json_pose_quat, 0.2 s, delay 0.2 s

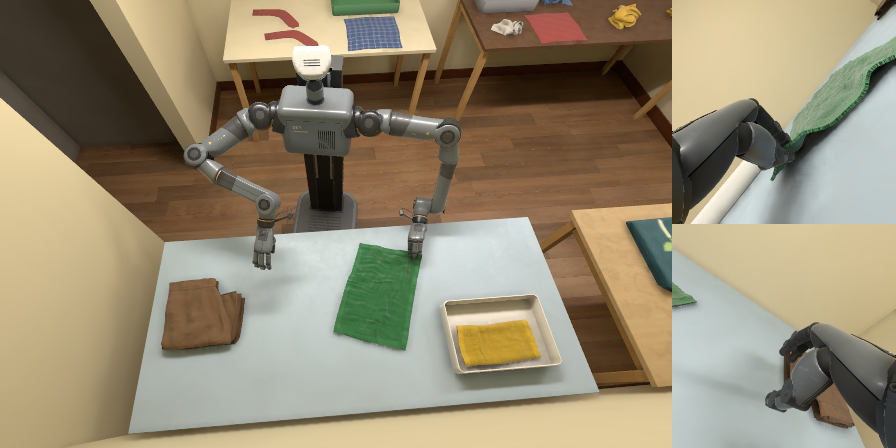R 592 -133 163, 26 -1 -97, 96 -7 26, 62, tips 17 8 124, 27 86 125, 6 86 125, -16 86 121. L 467 448 30, 67 6 -74, -73 26 -64, 0, tips 17 -36 125, 24 -52 125, 6 -53 126, -13 -49 121. Base. Camera 1033 169 1329, -47 -4 -88, -9 100 0
{"right": {"position": [0.592, -0.133, 0.163], "rotation": [0.094, 0.725, 0.677, 0.090], "gripper": 0.062, "thumb": [0.017, 0.008, 0.124], "index": [0.027, 0.086, 0.125], "middle": [0.006, 0.086, 0.125], "ring": [-0.016, 0.086, 0.121]}, "left": {"position": [0.467, 0.448, 0.030], "rotation": [0.302, -0.577, 0.733, -0.196], "gripper": 0.000, "thumb": [0.017, -0.036, 0.125], "index": [0.024, -0.052, 0.125], "middle": [0.006, -0.053, 0.126], "ring": [-0.013, -0.049, 0.121]}, "base": [0.000, 0.000, 0.000]}

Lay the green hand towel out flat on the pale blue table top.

{"right": {"position": [0.591, -0.133, 0.163], "index": [0.028, 0.087, 0.125], "middle": [0.006, 0.085, 0.125], "ring": [-0.017, 0.086, 0.121]}, "left": {"position": [0.473, 0.445, 0.034], "rotation": [0.294, -0.579, 0.734, -0.201], "gripper": 0.014, "thumb": [0.017, -0.031, 0.123], "index": [0.025, -0.065, 0.123], "middle": [0.006, -0.062, 0.124], "ring": [-0.014, -0.060, 0.121]}}
